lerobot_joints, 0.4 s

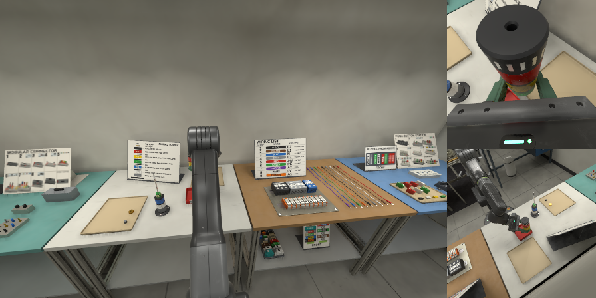R joints 0 52 56 52 50 101, 788 91 991, 48 60 -65, 78 -62 0, 48. Torso joints 455. Camera -76 -11 1528, 89 -11 -44, -12 -99 0
{"j1.pos": 0.2, "j2.pos": 51.7, "j3.pos": 55.7, "j4.pos": 51.7, "j5.pos": 49.7, "j6.pos": 101.5, "grip.pos": 44, "t1.pos": 455.0}

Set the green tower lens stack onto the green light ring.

{"j1.pos": -4.1, "j2.pos": 44.3, "j3.pos": 61.4, "j4.pos": 51.8, "j5.pos": 54.0, "j6.pos": 99.6, "grip.pos": 35, "t1.pos": 455.0}
